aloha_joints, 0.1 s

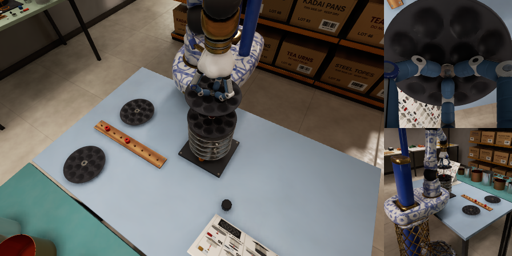R joints -31 3 5 116 0 62 -95, 345 206 1101, -1 0 -100, -65 76 1, 18, tips 0 -19 132, 15 8 132, -13 7 132. Torso joints 582. Base. Camera 721 378 1515, -48 -32 -82, -52 85 -3
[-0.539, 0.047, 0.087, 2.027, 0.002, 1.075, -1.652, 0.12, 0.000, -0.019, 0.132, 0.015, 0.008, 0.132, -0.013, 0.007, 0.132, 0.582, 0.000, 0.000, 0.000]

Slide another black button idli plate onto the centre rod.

[-0.539, 0.050, 0.087, 2.031, -0.002, 1.070, -1.649, 0.02, 0.000, -0.016, 0.131, 0.010, 0.005, 0.128, -0.008, 0.005, 0.129, 0.582, 0.000, 0.000, 0.000]
